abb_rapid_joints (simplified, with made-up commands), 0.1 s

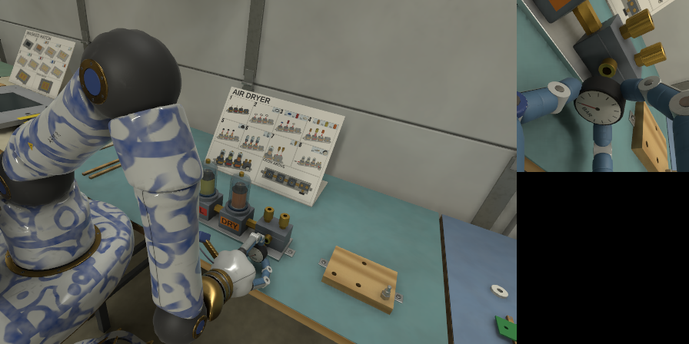R joints 89 44 -4 128 87 77 -112, 286 -343 46, 96 -1 -28, 13 -87 48, 38, tips 0 -29 146, 22 12 146, -23 13 146. Torso joints 507. Base. Camera -150 -517 510, 80 36 -48, 48 -87 13
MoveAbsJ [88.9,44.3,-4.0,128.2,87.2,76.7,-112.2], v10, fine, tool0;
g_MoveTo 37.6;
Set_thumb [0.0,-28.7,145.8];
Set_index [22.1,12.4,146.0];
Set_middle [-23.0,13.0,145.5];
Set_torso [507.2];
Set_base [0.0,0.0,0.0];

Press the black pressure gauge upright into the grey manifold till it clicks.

g_MoveTo 22.9;
Set_thumb [0.0,-1.9,133.4];
Set_index [-7.0,-6.9,127.0];
Set_middle [5.9,-6.5,126.6];
Set_base [0.0,0.1,0.0];
